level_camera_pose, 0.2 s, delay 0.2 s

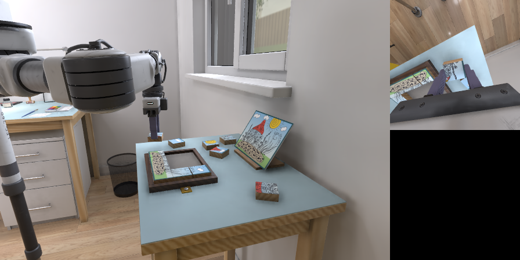R -134 214 712, 0 100 0, -3 0 100, 44. Base. Camera 1013, 0 28 96, 100 2 0
R467554428500600500497500600044 B500500500

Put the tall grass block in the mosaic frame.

R481554409500600500477500597034
